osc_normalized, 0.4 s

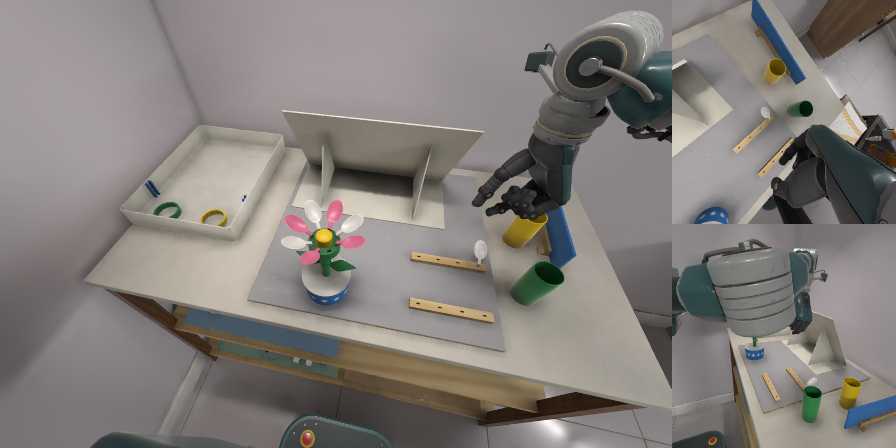R 480 -168 250, -18 55 -81, 11 -81 -58, 9, tips 15 29 124, 15 64 126, 6 43 74, -10 40 66, -21 39 60. Base. Camera 128 12 580, 62 13 -78, 21 -98 0

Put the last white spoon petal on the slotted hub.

[0.158, -0.073, -0.212, -0.030, -0.044, 0.640, 0.81, 0.000, 0.000, 0.000, 0.000, 0.000, 0.000, 0.000, 0.000, 0.000, 0.000, 0.000, 0.000, 0.000, 0.000, 0.000, 0.000, 0.000, 0.000]
